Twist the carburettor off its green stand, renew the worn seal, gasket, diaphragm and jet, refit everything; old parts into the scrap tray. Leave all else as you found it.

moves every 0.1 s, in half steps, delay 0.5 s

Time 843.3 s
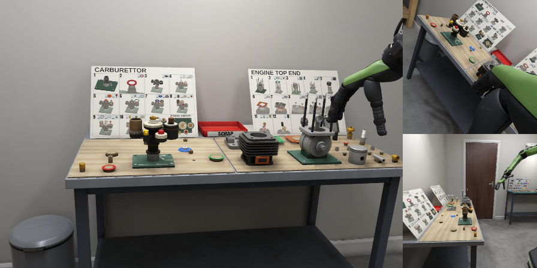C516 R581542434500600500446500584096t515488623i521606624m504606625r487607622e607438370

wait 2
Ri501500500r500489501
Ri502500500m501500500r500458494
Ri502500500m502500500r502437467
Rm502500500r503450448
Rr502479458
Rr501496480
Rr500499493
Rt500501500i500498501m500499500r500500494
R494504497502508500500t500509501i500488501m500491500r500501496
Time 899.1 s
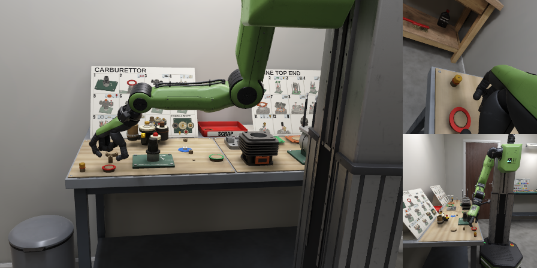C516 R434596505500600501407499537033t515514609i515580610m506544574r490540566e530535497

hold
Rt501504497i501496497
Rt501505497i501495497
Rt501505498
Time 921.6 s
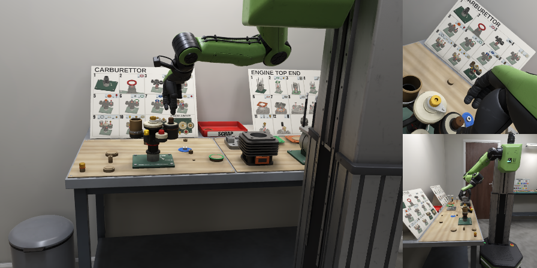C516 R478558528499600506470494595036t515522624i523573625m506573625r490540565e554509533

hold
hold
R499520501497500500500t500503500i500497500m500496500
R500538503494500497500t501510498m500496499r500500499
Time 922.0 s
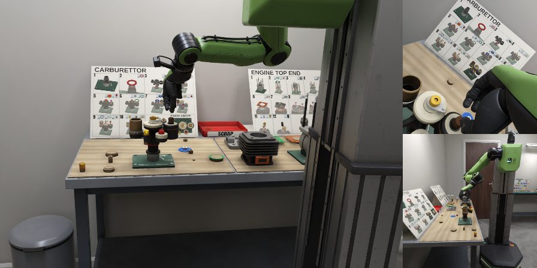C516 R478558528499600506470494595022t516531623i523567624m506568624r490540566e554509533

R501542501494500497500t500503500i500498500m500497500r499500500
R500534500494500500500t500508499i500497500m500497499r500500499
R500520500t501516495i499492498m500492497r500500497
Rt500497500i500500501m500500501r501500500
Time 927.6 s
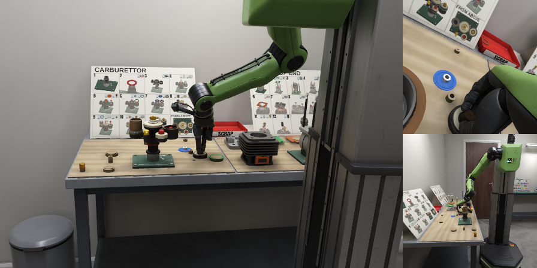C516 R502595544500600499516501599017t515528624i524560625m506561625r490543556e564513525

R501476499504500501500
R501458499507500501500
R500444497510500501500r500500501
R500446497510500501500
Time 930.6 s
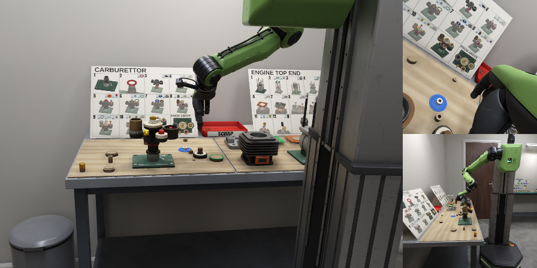C516 R499569542503599511482490598044t515507620i515589624m506544575r490540566e561489544

R442502463492488506500t501504500i501495499m500500497r500500497
R458502475494492503500t500498500i500501499m500500501r500500501
R477502487497496503500t500497500m500500501r500500501
Rr500500502
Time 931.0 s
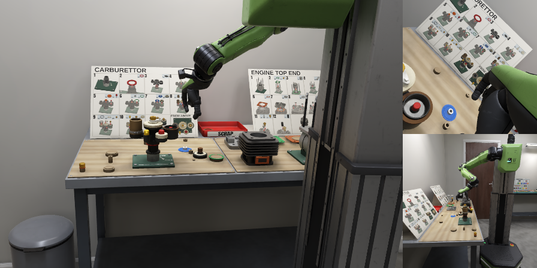C516 R490563537502599510458491591037t515512615i515584619m506544574r490540566e558490545

hold
hold
hold
hold
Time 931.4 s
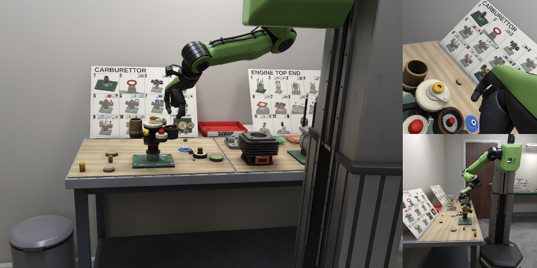C516 R479564529498600504452495587035t515512615i515581616m506544573r490540565e558502537

R500518500497500497500
R500538500496500496500
R500540500494500497500
R500536500494500497500
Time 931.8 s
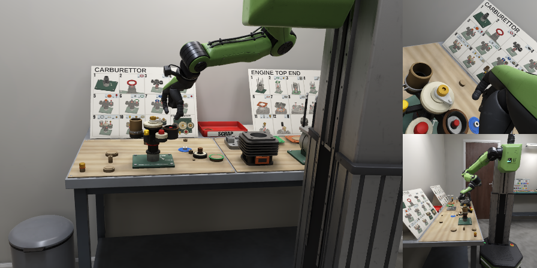C516 R479564529498600504451495587039t515510615i515584616m506544574r490540566e558502538

R500530500
R499522499497500500500
R499510499
R500502500500500500500
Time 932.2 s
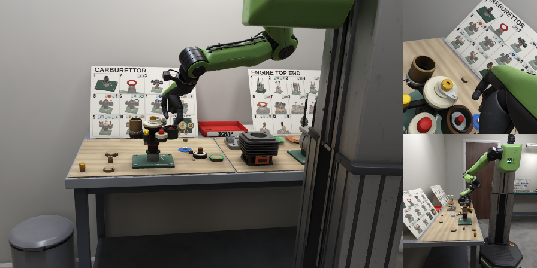C516 R479570529500600501451499587039t515510615i515584616m506544574r490540566e559506534

hold
Rt501505493i501495493
hold
Rt501505494i501496494
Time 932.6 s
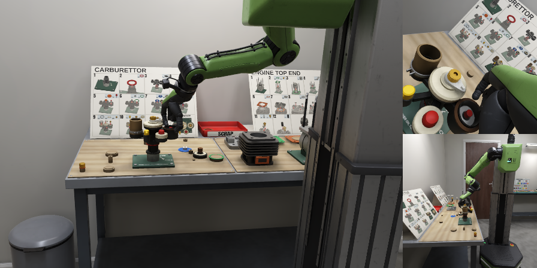C516 R479575529501600499451502587039t515510615i515584616m506544574r490540566e560509531

Rt500504497i500496498
Rt500505498i500496499
Rt500505499i500496499
Rt500501499i500499499
Rt500502499i500498499m500500499r500500498
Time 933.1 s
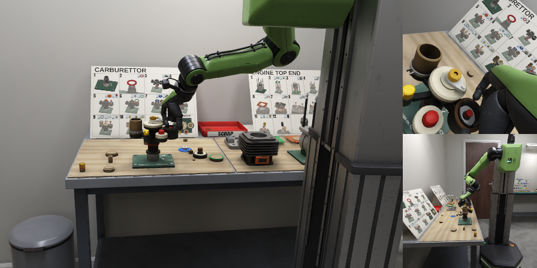C516 R479575529501600499451501587030t516516608i516578608m506544574r490540566e560509531

R501498499m500500498
R501492499t500501500m500500497r500500497
R500488500501500501500
R499484499
R499480499503500500500
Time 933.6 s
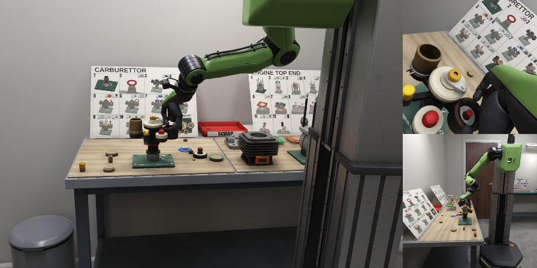C516 R479575529501600499451501587027t516518607i516576608m506544574r490540566e560509531

R500476500504500501500
R500480500
hold
hold
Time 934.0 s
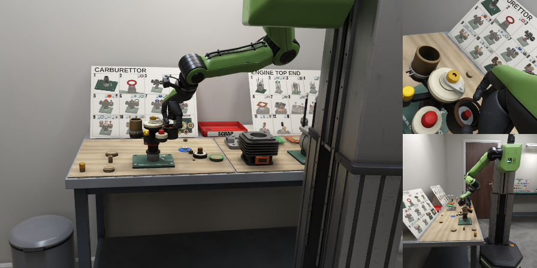C516 R479573529500600500451500587027t516518607i516577608m506544571r490540563e560507532

hold
R512496519503500503500
R526492543507500504500
R535492562509502502500
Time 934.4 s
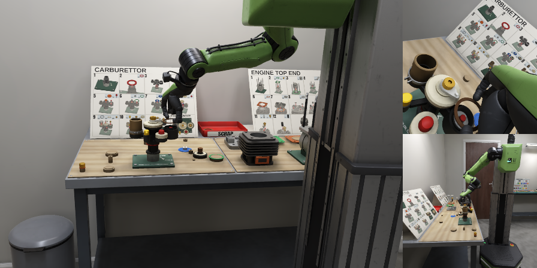C516 R479569529499600502451498587027t516518607i516576608m506544571r490540563e559505535

R541496576509504502500
R546502586513514498500
R551510596521526495500
R555518603522530493500
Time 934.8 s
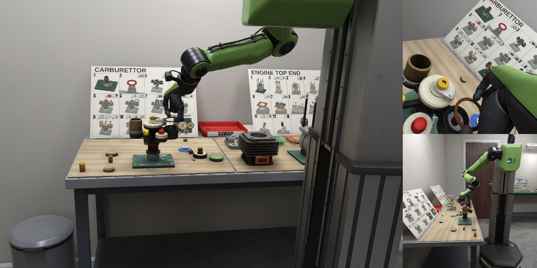C516 R481568534498600504451495587027t516518607i516576608m506544571r490540563e559497541

R558520605521526495500
R559522607518522495500
R557522607515518495500
R554522607511514497500
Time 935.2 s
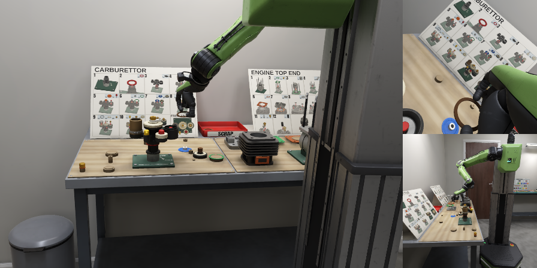C516 R491568553500599515461486591027t516518607i516576608m506544571r490540563e551477551

R554520610507510498500
R551518613500506503500
R546516616495502506500
R538512615492496506500
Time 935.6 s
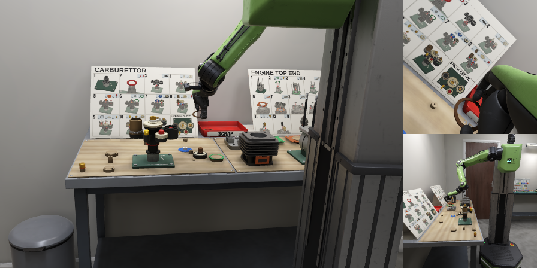C516 R506574580508596528477474594027t516518607i516576608m506544571r490540563e552476551

R534510613490494507500
R527508601492492509500
R520506587493488510500
R514506573496486510500
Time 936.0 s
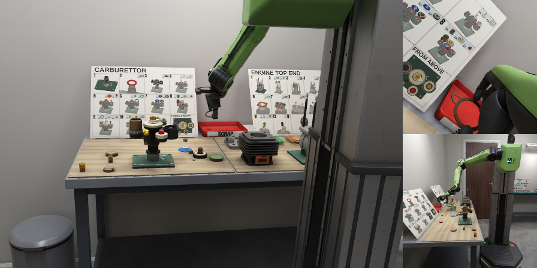C516 R515578602507596527481474595027t516518607i516576608m506544571r490540563e553476551

R511506559502486510500
R506506541505490507500
R501504520504494504500
hold
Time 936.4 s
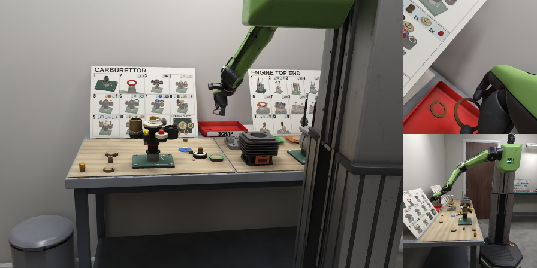C516 R522580624499598520477480595027t516518607i516576608m506544571r490540563e555485548

hold
hold
hold
hold
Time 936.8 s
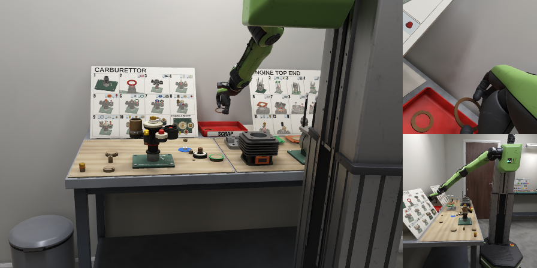C516 R524581633492597521470477593027t516518607i516576608m506544571r490540563e548496544

hold
R500498500
hold
hold
hold
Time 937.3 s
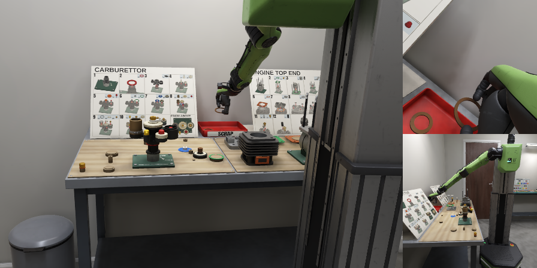C516 R524581633492597522470477593027t516518607i516576608m506544571r490540563e548497544

R499506499e500506500
R499520499e500520500
R500536500e499538499
R501548501e493552496
R499554501e486560492
R499550501e490554496
R500544500e497546497
R500536500e507536504
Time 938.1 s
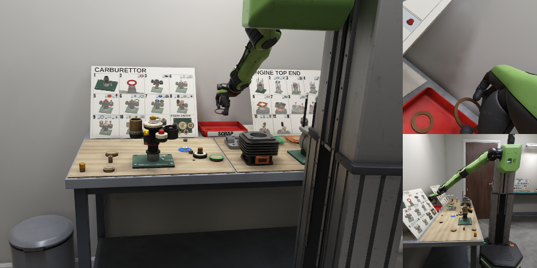C516 R524584633492597522470477593027t516518607i516576608m506544571r490540563e547501543

R500524500e514520508
hold
hold
hold
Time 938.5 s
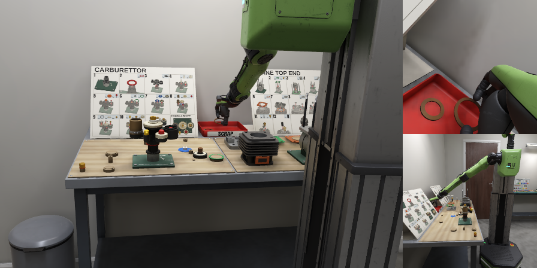C516 R524596633492597523470476592027t516518607i516576608m506544571r490540563e546513543

hold
hold
Ri500499500
Rt500501500
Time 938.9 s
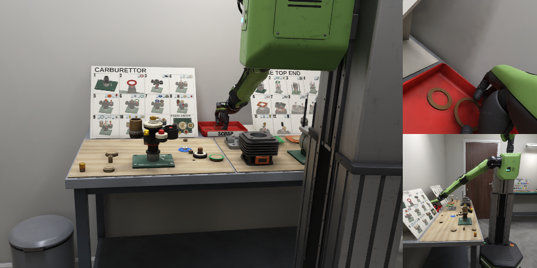C516 R524600634492597522470477593027t516518607i516576608m506544571r490540563e548515544

Rt500499500i500501500
Rt500497501i500503501
Rt499495503i499504504
Rt499495506i499506507m500500502r500500501
Ri499504505r500500502
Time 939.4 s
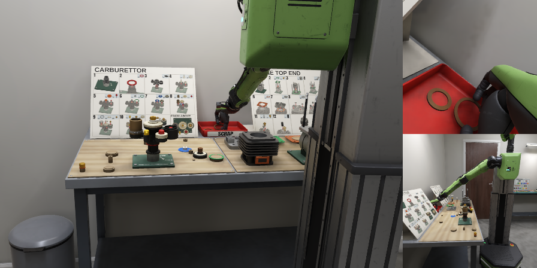C516 R524600633492597522470477593027t516518607i516577608m506544571r490540563e548515544

Rt500497503m500500502r500500503
Rt498498502m500500502
hold
Rt499497501
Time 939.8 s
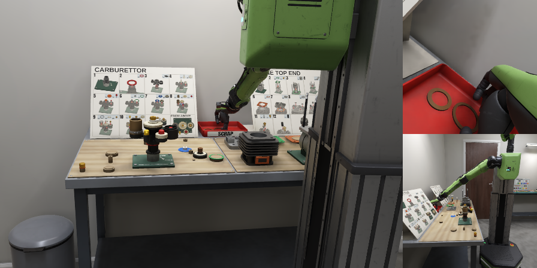C516 R524600633492597522470477593033t516514609i515580611m506544571r490540563e548515544

Rt500497501
hold
Rt501496501
hold
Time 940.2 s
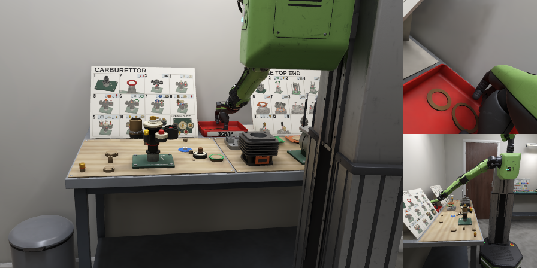C516 R524600633492597522470477593036t515512613i515583614m506544574r490540566e548515544

R500494500e496496499
R500478500t501496501e496480499
R499460501t500499500e497464500
R499448499t500501499e504448504
R500442497t500502499e510440507
R501450499e506448503
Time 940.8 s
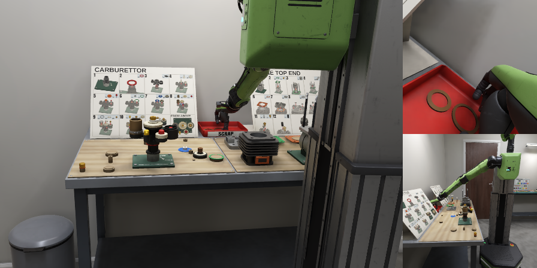C516 R524599633492597522470477593037t515511614i515583614m506544574r490540566e548514544

R500458500e499460499
R500466500e490472493
R501480499e490486493
hold
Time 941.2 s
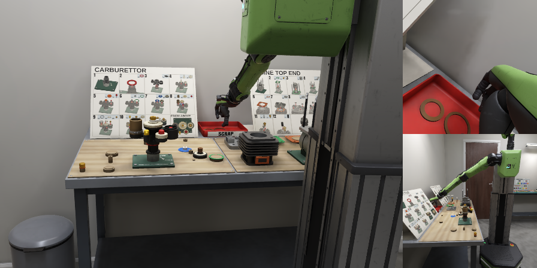C516 R524590633492597522470477593039t515509614i515583614m506544574r490540566e549503545

hold
hold
R499498501
Rt500500501i500500501
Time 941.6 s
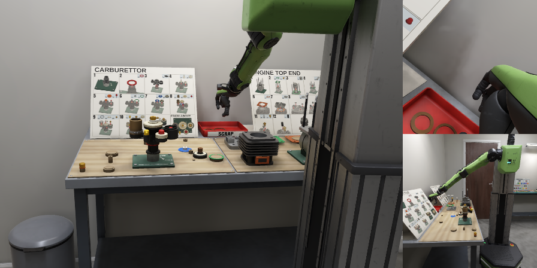C516 R524581634492597522470477593038t515511613i515583614m506544574r490540566e548497544

R498500487497504500500
R497502468493512499500
R495504444493518499500
R494506421494522497500
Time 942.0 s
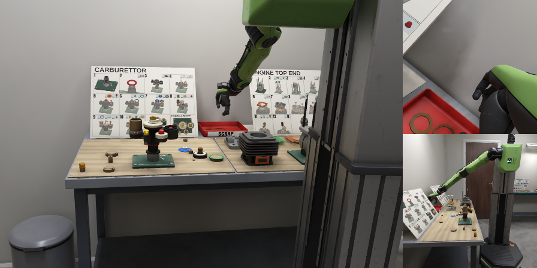C516 R524581633492597522470477593038t515511613i515583614m506544574r490540566e548497544

R493506404497522500500
R491508391497522503500
R493508384497522506500
R494508383500520506500
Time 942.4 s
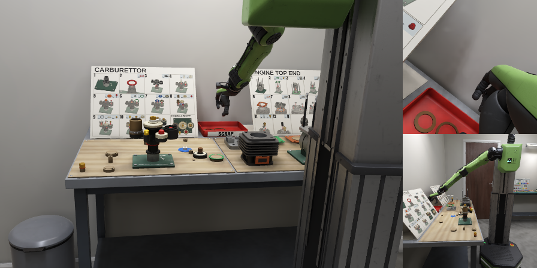C516 R523582629494598519476480595038t515510614i515583615m506544574r490540566e554489546

R494510380500520506500
R492512381497520506500
R491510383496520504500
R490510384496522502500
